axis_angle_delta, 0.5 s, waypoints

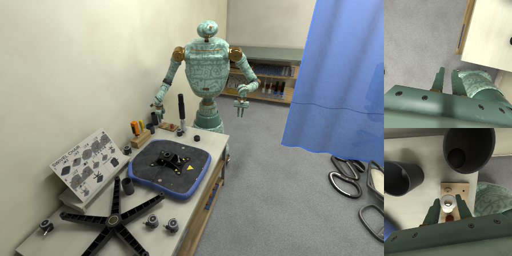R 304 -402 724, 1 -1 -100, -100 8 -1, 37. L 364 301 840, 23 -2 -97, -26 -97 -4, 18. Base. Camera 1867 189 1745, -81 -16 -57, -16 99 -5

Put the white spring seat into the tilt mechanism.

right position: 8.2 5.3 2.8; rotation: 0.07 0.00 1.00 28.0; gripper: 3.4
left position: 0.0 0.0 0.0
base: 0.0 0.0 0.0
